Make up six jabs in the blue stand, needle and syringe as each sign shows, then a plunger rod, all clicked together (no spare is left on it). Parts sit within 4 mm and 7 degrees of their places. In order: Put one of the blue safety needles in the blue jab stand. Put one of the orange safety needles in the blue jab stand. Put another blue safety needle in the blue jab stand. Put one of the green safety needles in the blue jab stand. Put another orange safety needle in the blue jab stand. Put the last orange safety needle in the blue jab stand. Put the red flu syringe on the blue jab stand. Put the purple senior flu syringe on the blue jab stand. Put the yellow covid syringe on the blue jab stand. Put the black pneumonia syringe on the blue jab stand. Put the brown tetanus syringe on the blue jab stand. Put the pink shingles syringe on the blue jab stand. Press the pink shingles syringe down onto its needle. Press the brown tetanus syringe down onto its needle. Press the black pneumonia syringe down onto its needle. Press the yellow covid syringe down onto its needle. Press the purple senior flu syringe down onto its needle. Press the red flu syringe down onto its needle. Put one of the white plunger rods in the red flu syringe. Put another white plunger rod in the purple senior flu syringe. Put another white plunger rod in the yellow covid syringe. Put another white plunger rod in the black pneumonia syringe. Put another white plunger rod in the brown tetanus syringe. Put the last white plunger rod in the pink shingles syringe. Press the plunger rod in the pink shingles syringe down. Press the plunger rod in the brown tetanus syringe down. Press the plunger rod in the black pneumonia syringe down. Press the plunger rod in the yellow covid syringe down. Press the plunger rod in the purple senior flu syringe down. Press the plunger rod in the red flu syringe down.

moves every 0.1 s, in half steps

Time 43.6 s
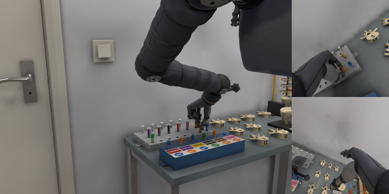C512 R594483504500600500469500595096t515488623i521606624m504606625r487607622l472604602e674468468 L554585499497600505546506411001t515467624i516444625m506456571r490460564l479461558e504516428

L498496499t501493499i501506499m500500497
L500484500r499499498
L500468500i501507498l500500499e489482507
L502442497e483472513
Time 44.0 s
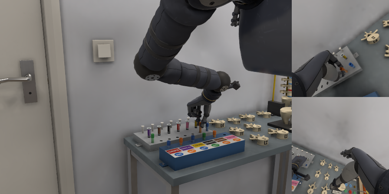C512 R594483504500600500469500595096t515488623i521606624m504606625r487607622l472604602e674468468 L554582499497600505546506411001t515466625i516443626m506456568r490459561l479460555e502515428

L511424490e483470513
L530434474e496480510
L548456457e512494507
L564484443e528510504
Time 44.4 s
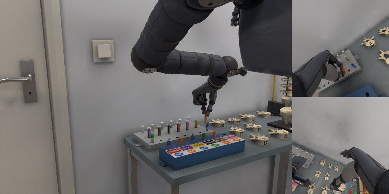C512 R594483504500600500469500595096t515488623i521606624m504606625r487607622l472604602e674468468 L560568493497600505546506411001t515466625i516444626m506456568r490459560l479460555e501510430

L571506436e538522500
L558520442e535524496
L540522454e525520494
L525516471
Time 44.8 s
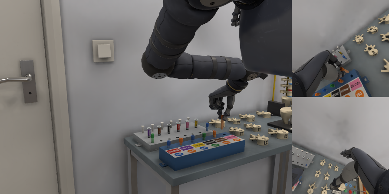C512 R594483504500600500470500595096t515488623i521606624m504606625r487607622l472604602e674468468 L571571482497600505546506411001t515466625i516444626m506456568r490459560l479460555e508515430

L512510484
L504504493
hold
hold
hold
